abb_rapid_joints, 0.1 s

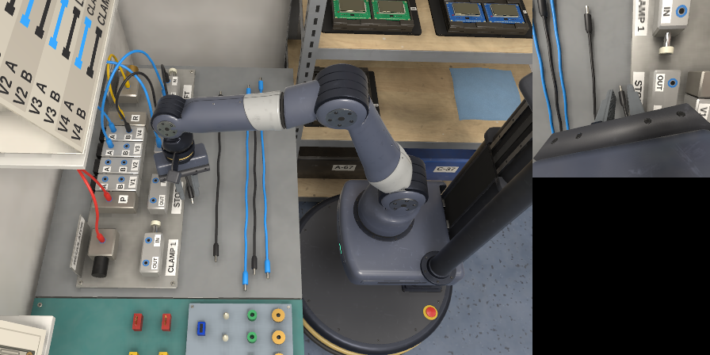R joints 4 38 64 15 84 67, 563 26 49, -8 26 -96, 96 29 0, 23. Torso joints 301. Base. Camera 426 545 1073, -4 -48 -88, -100 1 4
MoveAbsJ [3.6,37.5,64.5,14.9,83.8,67.3], vmax, fine, tool0;
g_MoveTo 23.2;
Set_torso [301.4];
Set_base [0.0,0.0,0.0];

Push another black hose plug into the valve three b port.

MoveAbsJ [3.8,37.5,65.3,14.5,82.8,67.9], vmax, fine, tool0;
Set_base [-0.1,0.0,0.0];
